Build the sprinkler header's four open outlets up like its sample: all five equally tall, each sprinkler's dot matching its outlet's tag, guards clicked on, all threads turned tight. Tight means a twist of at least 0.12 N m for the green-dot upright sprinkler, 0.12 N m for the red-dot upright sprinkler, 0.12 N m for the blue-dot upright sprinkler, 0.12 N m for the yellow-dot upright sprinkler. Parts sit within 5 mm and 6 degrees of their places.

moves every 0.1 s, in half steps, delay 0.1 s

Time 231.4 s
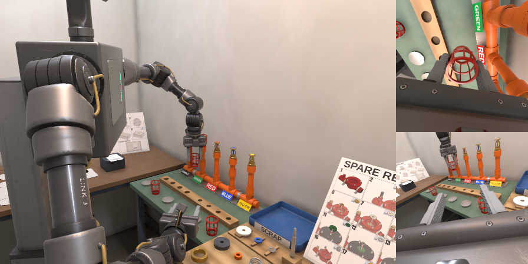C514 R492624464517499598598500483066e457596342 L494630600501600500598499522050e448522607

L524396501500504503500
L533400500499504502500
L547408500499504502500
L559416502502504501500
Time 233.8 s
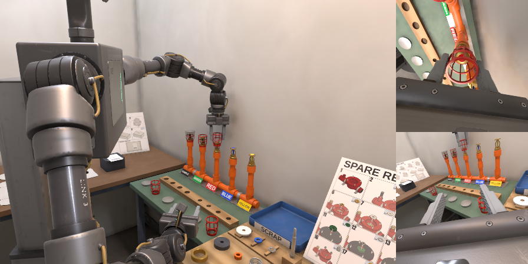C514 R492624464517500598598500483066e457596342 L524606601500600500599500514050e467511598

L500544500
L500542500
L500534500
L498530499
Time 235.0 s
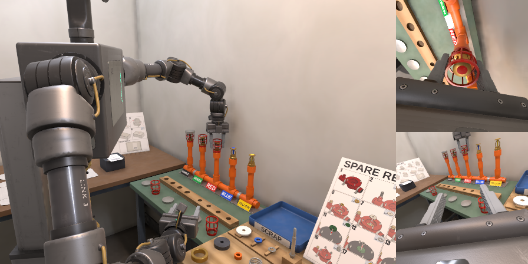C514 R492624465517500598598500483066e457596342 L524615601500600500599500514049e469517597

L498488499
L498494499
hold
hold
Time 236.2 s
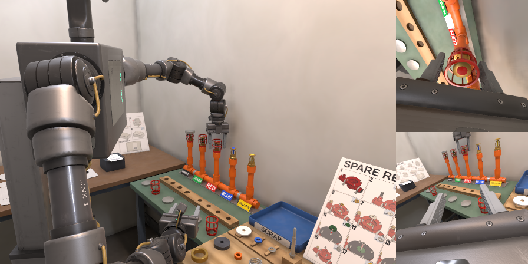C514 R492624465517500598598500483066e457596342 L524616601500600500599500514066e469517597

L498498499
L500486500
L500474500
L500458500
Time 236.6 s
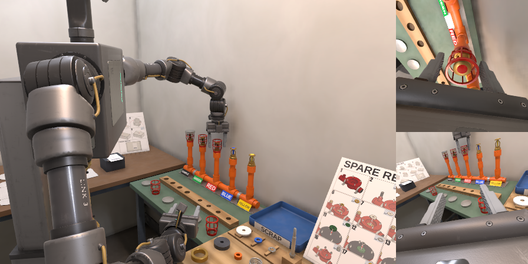C514 R492624465517500598598500483066e457596342 L524614601501600500599499514066e469516597

L498448499
L498456499
L500472500
L500488500
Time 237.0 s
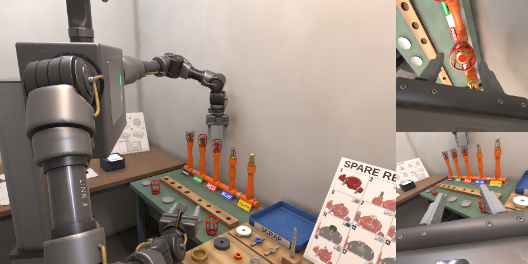C514 R492624464517499598598500483066e457596342 L523604601501600500599499514066e467511598

hold
hold
L500500500500500500472
hold
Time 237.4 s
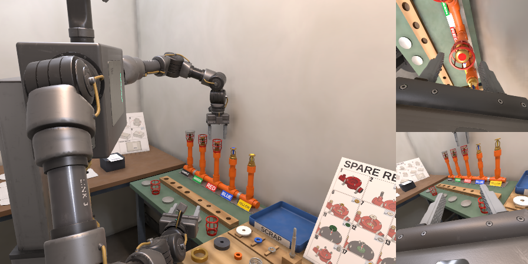C514 R492624465517500598598500483066e457596342 L524604601500600500599500514066e467510598

hold
hold
hold
hold
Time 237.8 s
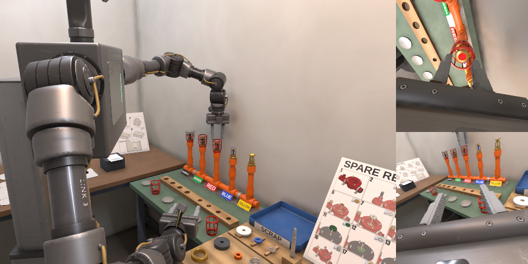C514 R492624464517500598598500483066e457596342 L524604601500600500599500514038e467510598

hold
L500506500
L500512500
L500514500
L500516500
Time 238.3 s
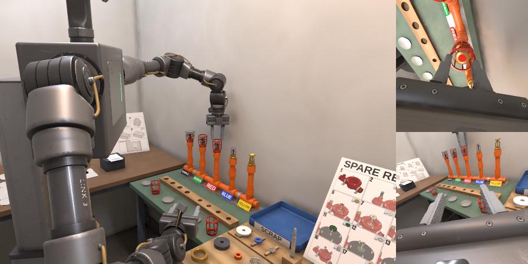C514 R492624464517500598598500483066e457596342 L523605601500600500599500514038e467511598

L500524500
L500530500
L500536503
L499540504
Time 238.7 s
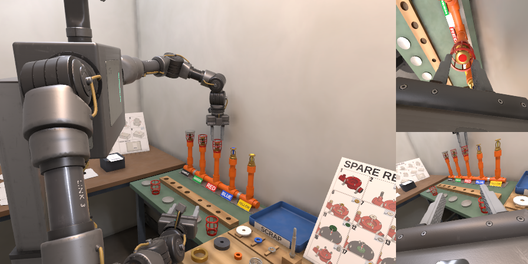C514 R491624464517499598598500483066e457596342 L523605600501600501599499515038e468512598

L499540504
L499538504
L501532506
L501524506
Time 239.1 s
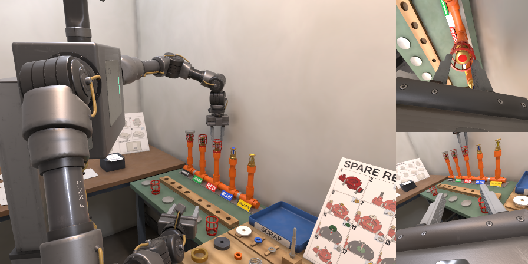C514 R491624464517499598598500483066e457596342 L524605600501600501599499515038e468512598

L499512504
L499500504
L500492503
L500488500500500500530
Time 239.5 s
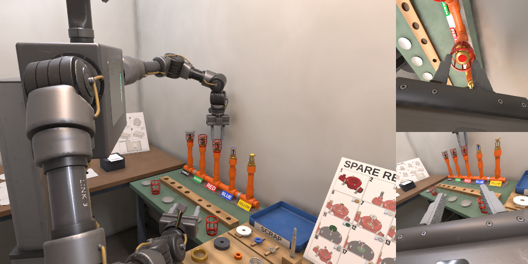C514 R492624465517500598598500483066e457596342 L524605601500600500599500514038e468511598

L500488497
hold
hold
hold
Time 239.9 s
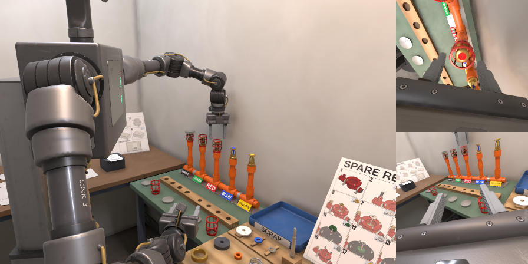C514 R492624464517499598598500483066e457596342 L524603600500600500599500514066e467510598

hold
L498502499
L498510499
L498522499
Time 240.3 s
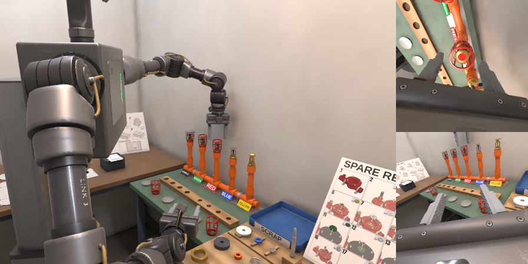C514 R492624465517500598598500483066e457596342 L524604601500600500599500514068e467511598

L500536500
L502544501
L500538500e508516496
L500524500e507506498
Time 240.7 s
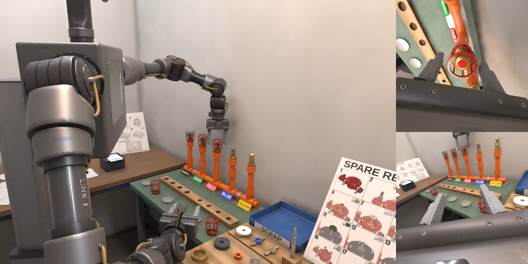C514 R492624465517500598598500483066e457596342 L524612601500600500599500514068e469514597

hold
hold
L500500500
L500500500500500500460
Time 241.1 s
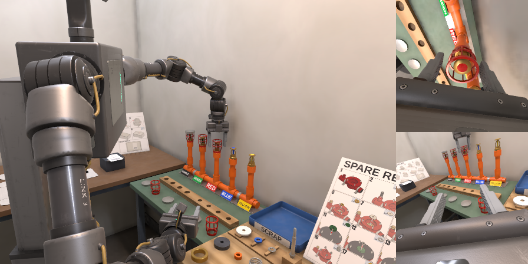C514 R492624464517500598598500483066e457596342 L523614601500600500599500514068e469515597

L500500500500500500460
L500500500500500500460
L500500500500500500460
L498500499500500500490
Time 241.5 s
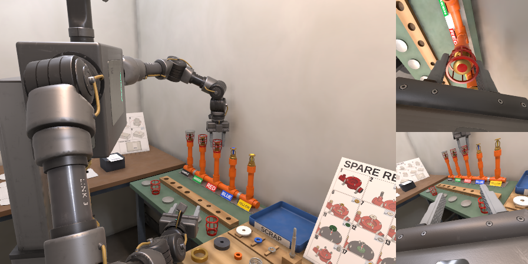C514 R492624465517500598598500483066e457596342 L524614601500600500599500515049e469515597

L500500500500500500490
L500498500500500500490
L500492500
L500490500
hold
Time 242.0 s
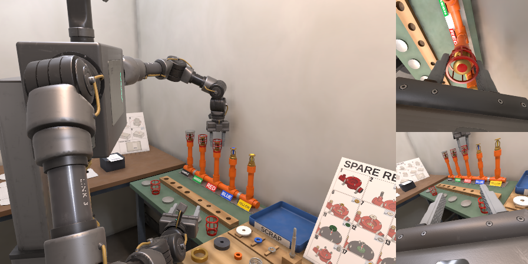C514 R492624465517500598598500483066e457596342 L524613601500600500599500515049e469515597

hold
hold
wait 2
L498504499
L498508499
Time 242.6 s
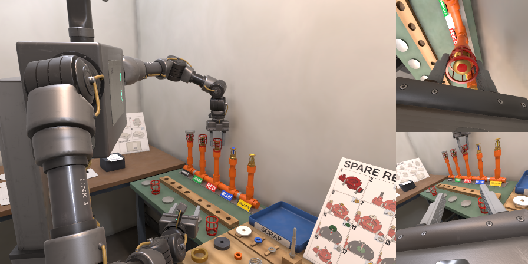C514 R492624465517500598598500483066e457596342 L524613601500600500599500515049e469515597

hold
L501500498498500499516
hold
L500500500
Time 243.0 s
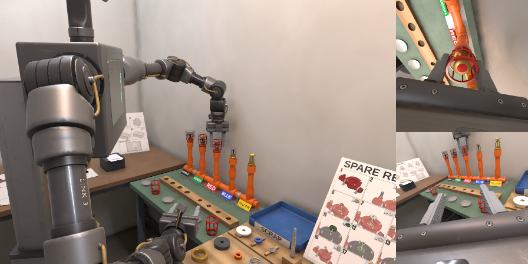C514 R492624464517500598598500483066e457596342 L524614601500600500599500515049e469515597

hold
hold
L500490500
L500476500
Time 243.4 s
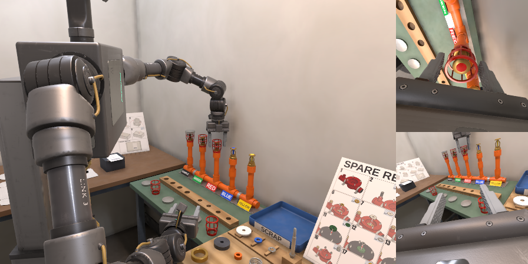C514 R492624464517500598598500483066e457596342 L524614601500600499599500515065e469515597

L500452500
L496438499
L487438498
L472454494502498501500
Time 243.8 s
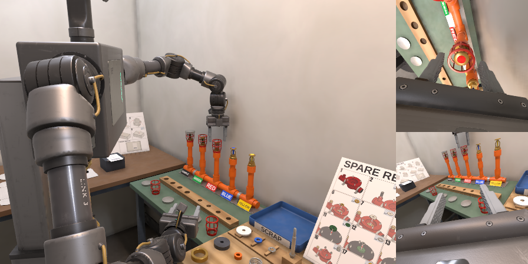C514 R492624465517500598598500483066e457596342 L523605601501600499599500515065e467510598

L448482489502496501500
L426510485500496500500
L412534484499496502500
L408546483499494502500
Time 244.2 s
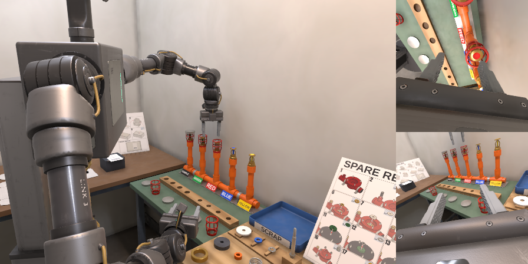C514 R492624464517499598598500483066e457596342 L513600598500600501599500517065e456508604

L410552483500494500500
L414556481498494499500
L416558482
L415558484499496502503
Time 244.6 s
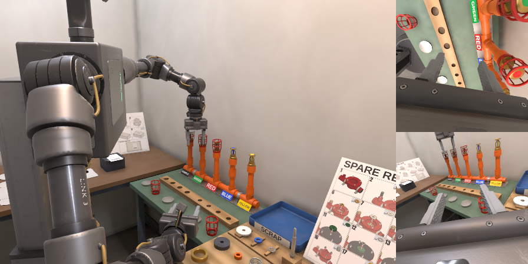C514 R492624465517500598598500483066e457596342 L494611595500600500598500521065e441514610

L413556482500494500500
L413558482500494500500
L415558484500494500500
L416558482500494500500
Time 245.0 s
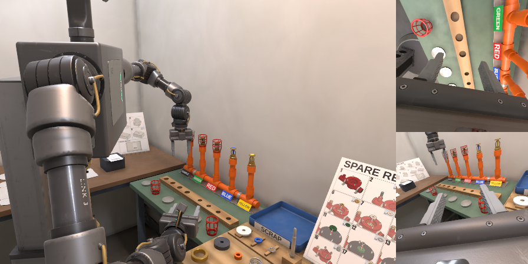C514 R492624465517500598598500483066e457596342 L475624591500600500597500525068e429520612

L416558482500494500500
L418560483
L424562485498496499500e471518498
L432562487500494500500e480524497
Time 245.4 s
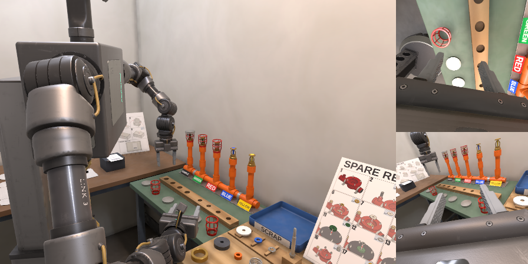C514 R492624464517500598598500483066e457596342 L457637587500600500596500528068e420524612

L447556490
L463546492500498500500
L481534496498498499500
L491522498
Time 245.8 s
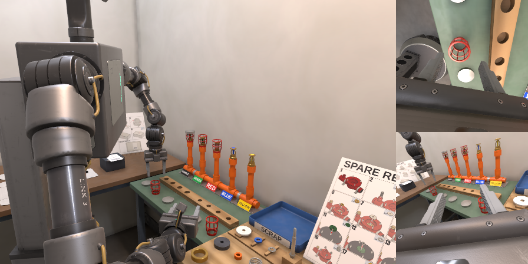C514 R492624464517500598598500483066e457596342 L445649585500600501595500531068e419529612

L498510499
hold
hold
L500508500
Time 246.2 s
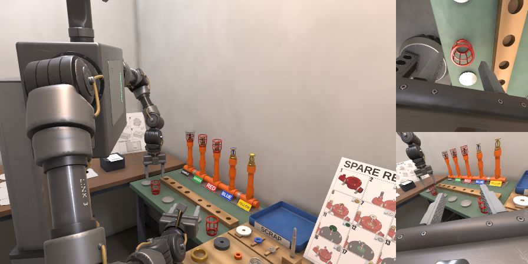C514 R492624464517500598598500483066e457596342 L444652585500600500595500532068e420530612

L500518500
L501532498
L503544500
L500546500
